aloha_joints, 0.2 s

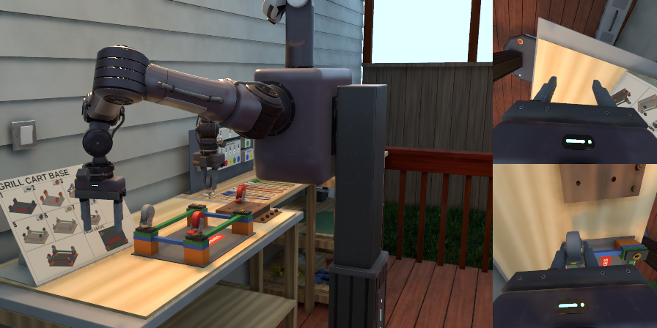R joints 102 53 -118 79 -74 10 27, 535 -376 151, 0 -1 -100, -100 1 0, 29. L joints 122 59 -130 111 -73 11 61, 444 301 196, 0 0 -100, 97 22 0, 70. Torso joints 800. Base. Camera -390 1234 564, 43 -89 -18, -90 -43 0
[2.121, 1.023, -2.266, 1.934, -1.272, 0.185, 1.067, 0.64, 1.780, 0.920, -2.054, 1.385, -1.283, 0.175, 0.469, 0.26, 0.800, 0.000, 0.000, 0.000]

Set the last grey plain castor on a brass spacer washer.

[2.122, 1.024, -2.266, 1.935, -1.272, 0.184, 1.067, 0.64, 1.777, 0.841, -2.034, 1.415, -1.285, 0.178, 0.577, 0.23, 0.800, 0.000, 0.000, 0.000]
